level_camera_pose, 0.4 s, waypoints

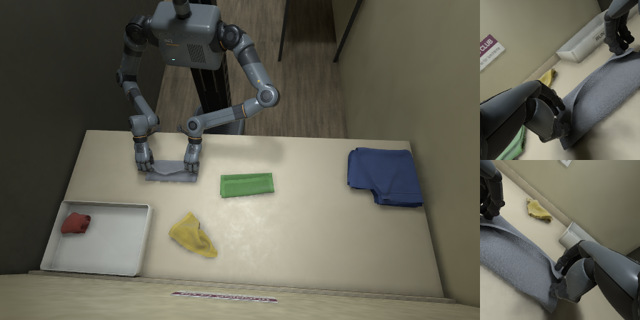R -486 1153 460, 2 98 -21, 2 -21 -98, 26, tips 17 25 124, 25 68 125, 6 68 124, -14 68 121. L -280 1156 455, -4 98 -21, 18 21 96, 26, tips 17 -26 124, 25 -68 125, 6 -68 125, -14 -68 121. Base. Camera 1196, -3 92 39, 100 4 0
R378788365502598479502479402026t500500500i500500500m500500500r500500500 L430789364496598479518521596026t500500500i500500500m500500500r500500500 B500500500

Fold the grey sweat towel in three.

R378789358502597474502474403026t500501500 L429790357495597475518525595025
